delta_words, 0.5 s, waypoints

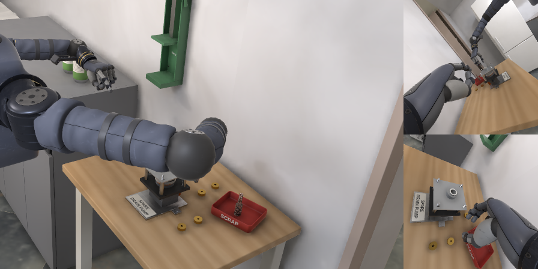R 81 799 1167, 1 100 0, -7 1 100, 31, tips 15 24 124, 23 69 125, 6 70 125, -10 40 66, -21 39 59. L -231 758 1514, 43 77 -47, -52 64 57, 0, tips 32 -78 95, 29 -109 121, 6 -40 64, -10 -38 59, -22 -37 55. Camera 958, 6 50 86, 99 -12 0

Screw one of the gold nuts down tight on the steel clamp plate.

R right 25 down 76 near 21 ccw 12 tipleft 1 open 1t500500500i500500500m500499500r500500500l500500499 L away 1t500499499i500499501m500500500r500500500l500500500
